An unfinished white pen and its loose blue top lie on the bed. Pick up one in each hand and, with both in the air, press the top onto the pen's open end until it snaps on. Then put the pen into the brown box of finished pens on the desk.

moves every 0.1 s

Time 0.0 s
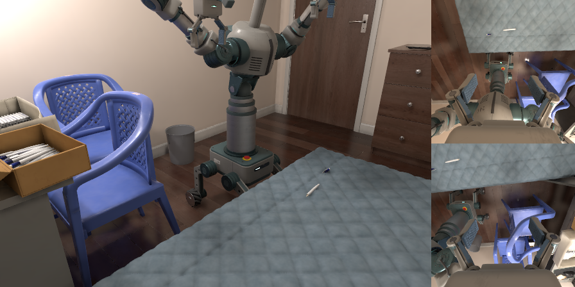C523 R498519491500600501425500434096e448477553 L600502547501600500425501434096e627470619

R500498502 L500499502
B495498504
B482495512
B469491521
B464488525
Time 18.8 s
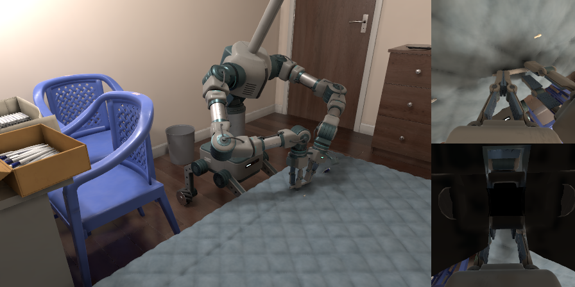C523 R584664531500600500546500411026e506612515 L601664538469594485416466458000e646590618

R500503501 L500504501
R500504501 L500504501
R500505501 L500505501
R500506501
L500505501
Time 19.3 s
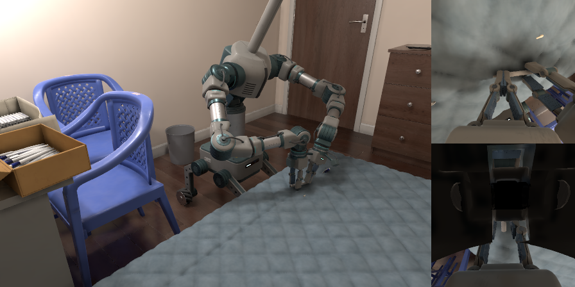C523 R584665531500600501546500411027e506612515 L601665538469594484416465458000e645591618

hold
hold
R500504501499501500490 L500503502
R500502501499501500490 L500502502
R500501500499500500490
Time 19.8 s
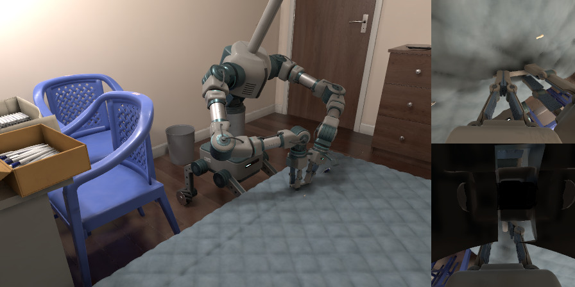C523 R583665532500600501546501411019e506612515 L601665538469594484416465458000e645591618

R501501498499500500491 L500502501
R501502498499501500483
hold
hold
R500501500
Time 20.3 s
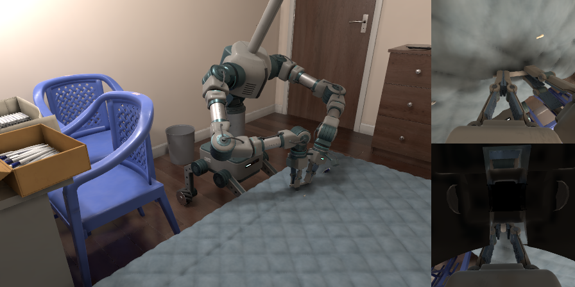C523 R584665532500600501545501411010e506612515 L601665538469594485416465458000e646591618

R500501500499499500500
hold
hold
R500498501 L504492503
R498494502 L509482505500500500540
R494485506500501500500 L516472508500499500500
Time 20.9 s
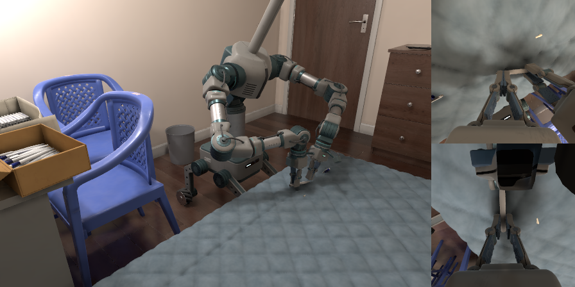C523 R583664532500600500546500411010e506612515 L604660540469594485416465458003e648589619

R491476511500502500500 L522469512500496499500
R488478515500505500500 L523474514500490499500
R487484518501508501500 L520482513501484500500
R486490518501511501500e494501502 L516490512501478500500
R486494518501513501500e494502503 L513495512501474499500
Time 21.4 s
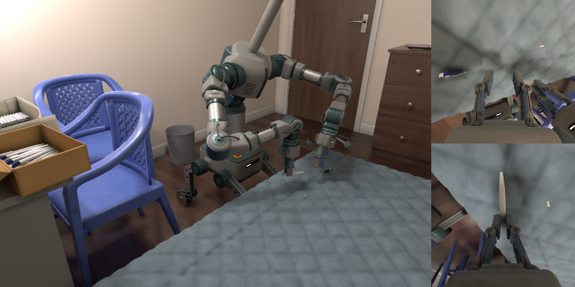C523 R576655540500600500532500405009e502611514 L614650547476594477431467435040e656582630

R487496519502514501500 L512498512502472499500
R488497518502515501500 L511499512503472499500
R490498517502515500500e496502501 L511499512503472499500
R492498517503514500500e497497498 L511498512504472499500
R494498516503514501500e499500500 L511498512505471499500
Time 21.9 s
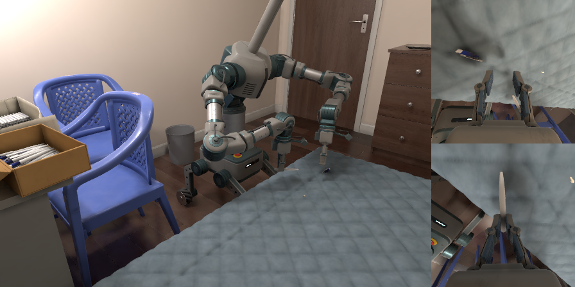C523 R570654549500600505505505400009e499612515 L620650553491596474474473408040e660581636

R496497515504514501500 L510498512505471499500
R497498515504514500500 L510499512505472499500
R498498514504515500500 L511498512506472500500
R500498514504515500500 L511498512507472501500e500499499
R502499515505514499500 L510498512507472502500
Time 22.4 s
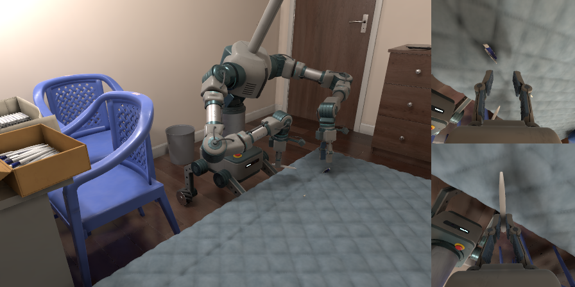C523 R569653556501599512478512403009e498615518 L625649559503599483525483405040e660580638

R504498514505514499500 L510498512507472502500
R505498514506514499500 L510498512508473503500
R507498514506514498500 L509498512507474504500
R509499515506515497500 L508499511507476504500
R513499516508517496500 L507499509506481503500
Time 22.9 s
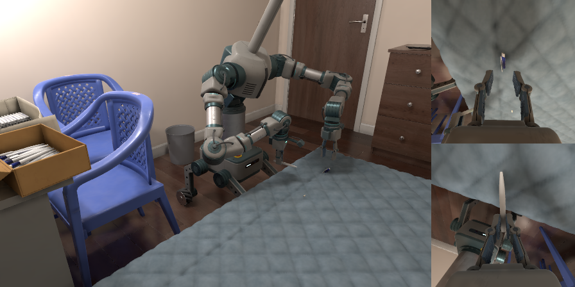C523 R573653564508597523453524415009e498620522 L630649565501600497568497426040e660581639

R518499518509519495500 L505498507504486502500
R524499520510522494500 L502498504502492501500
R529499521511523492500 L501499502501497500500
R534499521512524490500 L500499501
R538500521512524488500
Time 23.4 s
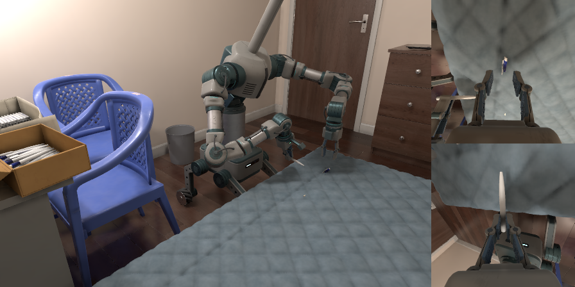C523 R587653575531588535427546449009e499630532 L631649567500600500575500434040e661581640

R542500520510523487500e506524536
R544500519510523486500e508524540
R547499518509523484500
R550500517508522484500
R552499516506521483500
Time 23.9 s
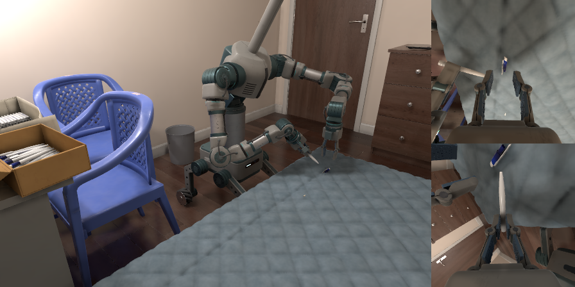C523 R613654586565570530429570491009e503642554 L631649567500600500575500434040e661581640

R551499515505520483500
R541499512504516486500
R529499509503511490500
R515499505501506494500
hold
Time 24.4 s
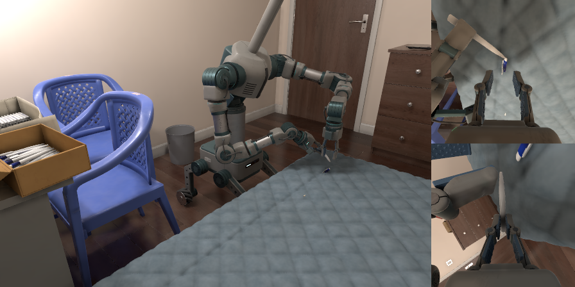C523 R629654591581555518443581511009e509647574 L631649567500600500575500434040e661581640

hold
R499498500
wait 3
R500499499 L498499499
hold
L499498500
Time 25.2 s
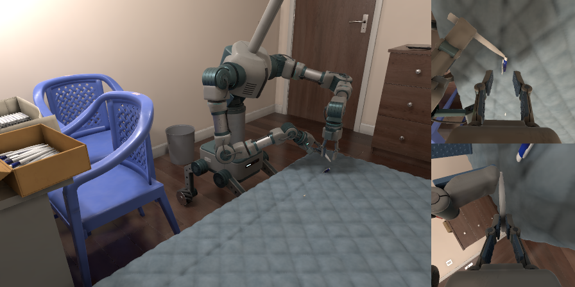C523 R629654591582555518443581510009e509647574 L631649567500600500575500434040e660582639

hold
hold
R498501498500501500500 L499504499500500500484
R497505495 L500509499
R497508493500501499500e496499493 L500514498500501500500
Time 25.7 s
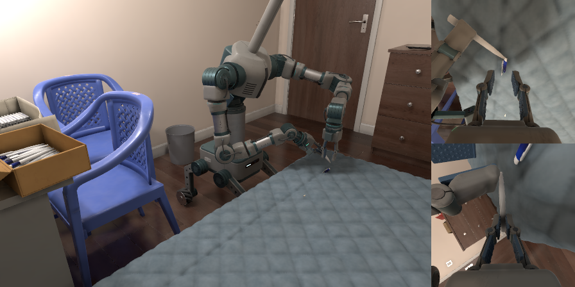C523 R629656590582555517443581511009e508647574 L631651566500600500575500434028e660583639

R497508493500501499500 L500515498
R498506494500501500500 L500512499500501499500
R498504495 L500508499
hold
L499500500
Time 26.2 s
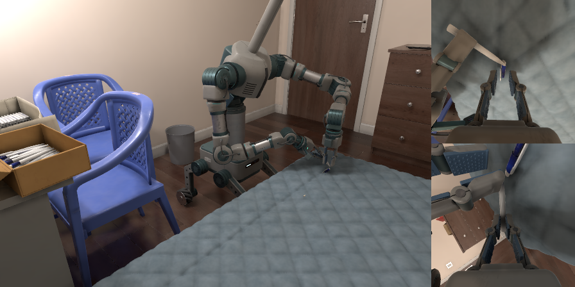C523 R628659587582555516443581512009e507647572 L632658566500600500574500433024e659586638

hold
hold
R499500500 L500501500
R499501500 L500503500
R499502500 L499504500
R499503500 L499505501
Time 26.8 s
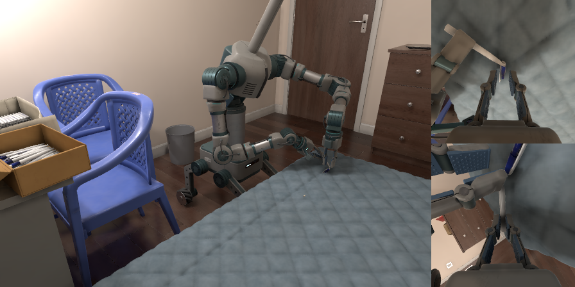C523 R628660587582555516443582512009e506647572 L632659565500600500574500433024e658586638

R499503500 L499505501
R500503500 L500505500
R500502500 L500506500
R499502500 L499507500
R499502500 L499507500
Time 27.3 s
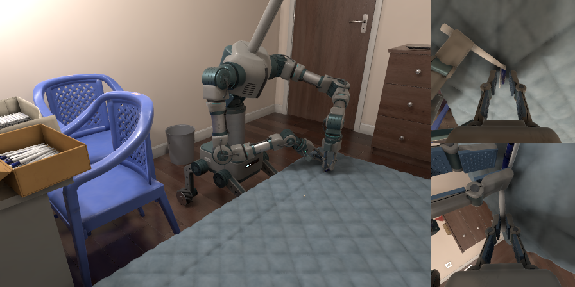C523 R628662587582554516444582511010e506647572 L632663566500600500574500433024e658588638

L499506500
L500504501
L500503501
L500504500
hold
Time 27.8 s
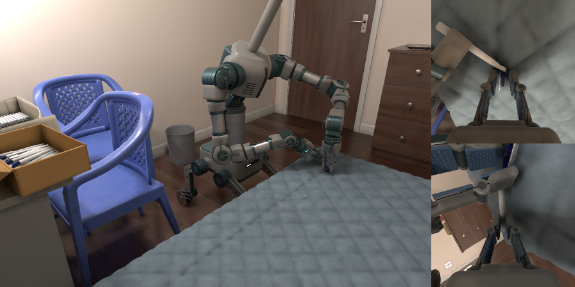C523 R628662587582554516444582511009e506646572 L632665565500600500574500433024e657589637

hold
L500502501499500500490
L500501501499500500490
L500501501500500500490
L500501500500500500492
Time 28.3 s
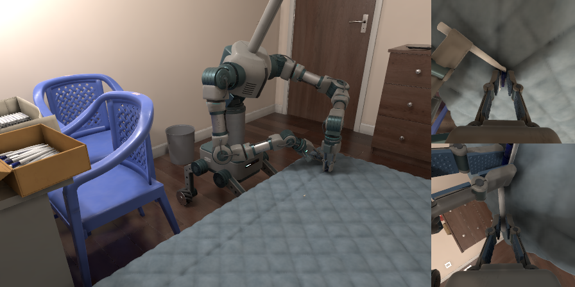C523 R628662587582554516444582511009e506647572 L631665566500600500574500432015e657589638

L500501500500500500485
hold
hold
hold
hold
Re501499491
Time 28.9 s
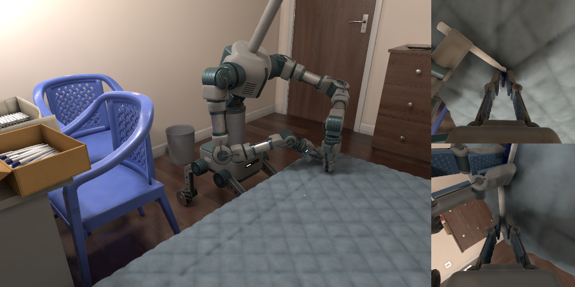C523 R628662587582554516444582511009e506647572 L631665566500600500574500433013e657589638

Re502496477
Re502493468
R499499499501501500500e504491466
R499496501e504492476 L500500500e500498499
R498491503 L500499500
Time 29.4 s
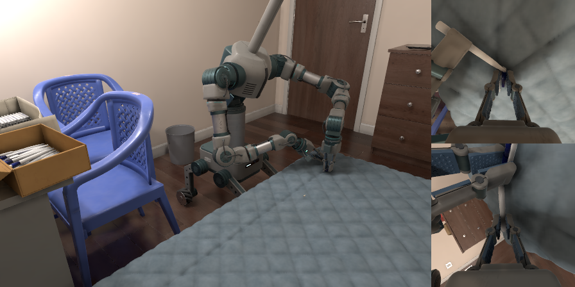C523 R628661587582554516444582512009e508643558 L631665566500600500574500432013e657589637

R494484508 L500492501
R490480513 L500482501
R486479512500503499500 L500473502501500499500
R483481507500506498500 L500469504502500499500
R481485497499509496500 L502470507504499499500
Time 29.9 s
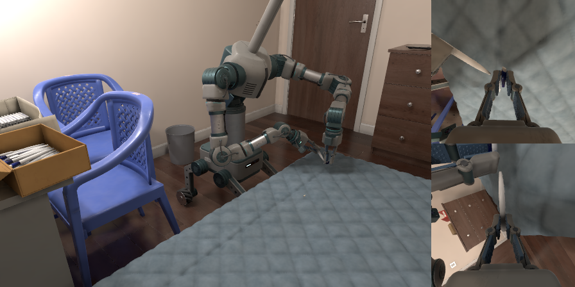C523 R621652591584553512446583515009e504645563 L632654567501600502574500433013e659584638

R482488487498511494500e477504515 L502472509506498498500
R482492479498514493500e475503516 L501474511508498497500
R483493474498516492500e474502521 L502475512509498497500
R483493472498516492500e476501526 L502475513509497498500
R483493471498516492500e478500529 L502475513509497498500
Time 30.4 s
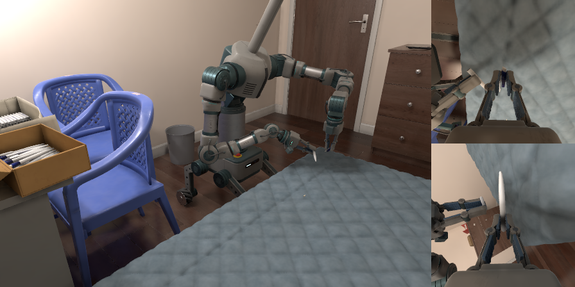C523 R613648578590542488462589525009e489646573 L633640573504599516577507437013e661576637

R484493472498516492500e483500531 L502476512509498497500
R486493474498517492500e488500534 L501477511509498497500
R492491476498517492500e499500539 L500481509509498497500e497488490
R500489480498517492500e511500543 L498486505508498497500e495487486
R509487484498516492500e524499547 L496492500508498497500e492490482
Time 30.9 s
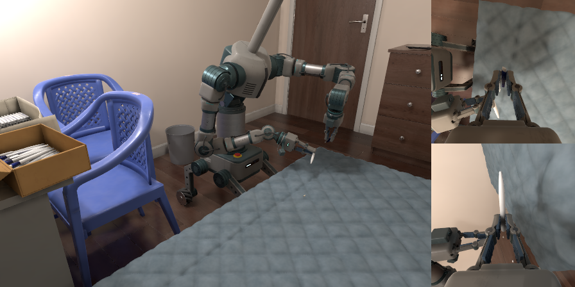C523 R610644565587528460484594531009e485646591 L633631577508595531580513441013e660569633

R517484488498516492500e536497549 L495496496508497497500e489493479
R518485492498514494500 L494499495507498498500e489494480
R515488495499511495500e530495526 L495500496505499498500e491495484
R509492498499506497500e518497511 L497499498e494497490
Re508499502 L498498499
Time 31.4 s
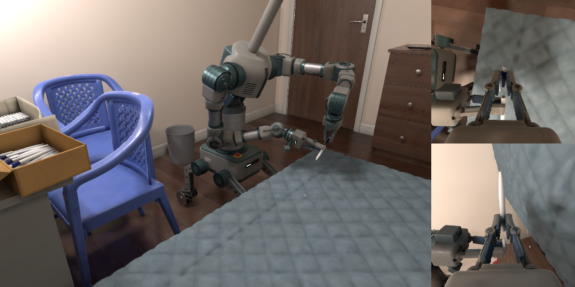C523 R617638561580520443498595530009e498644610 L631631575509591541582516445013e656565625

R500498501500500499500 L499499500500500500500
hold
hold
L497499498500499499500
L495500495501499499500e494496490
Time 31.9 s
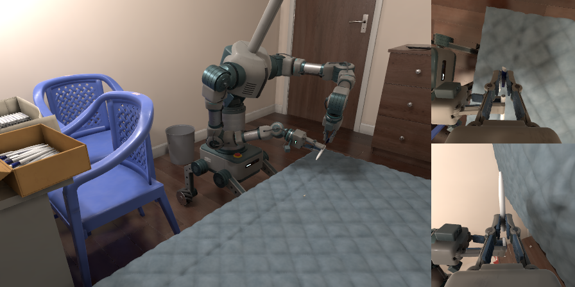C523 R617638561580519443499595531009e498644610 L631631574509591541583516446013e656565624

L494501493501499499500e492494487
L493500492501499499500e491495487
L494500493501499499500
L494500494500499499500
L495501495500499499500
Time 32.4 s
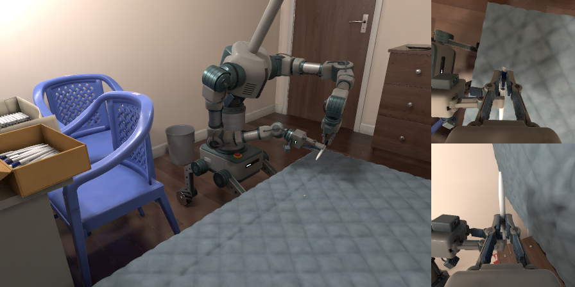C523 R617638561580519443499595531009e498644610 L628633570510590543584515448013e652563618

L495500496
L496500497
L497499498
L497499498
L497499498
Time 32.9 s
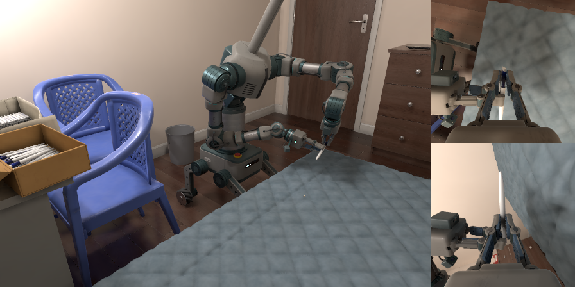C523 R617638561580519443499595530009e498644610 L627633569511589544584515448013e651563616

L497499498
hold
hold
L498498500
L498498501
hold
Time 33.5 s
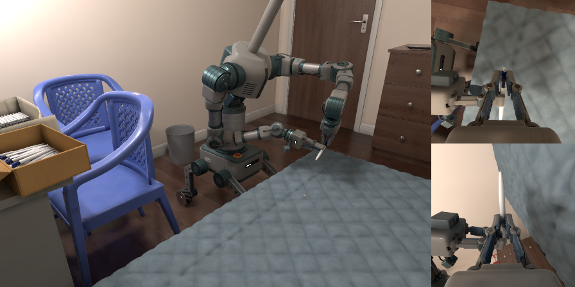C523 R617638561580519443499595531009e498644610 L627633569511589543584515448013e651563617

L498498500
L499497499
hold
L499498498
L499500498
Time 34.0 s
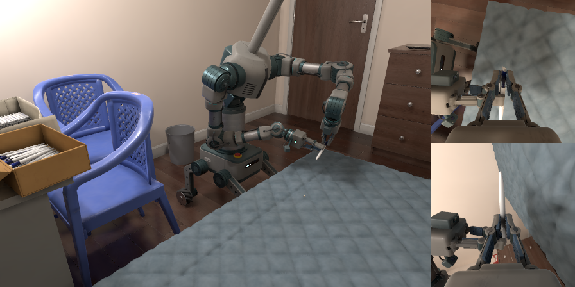C523 R617638561580519443499595531009e498644610 L627633569510590543584516448012e651563617

L499500499
L500500501
L499499502
hold
L498499502
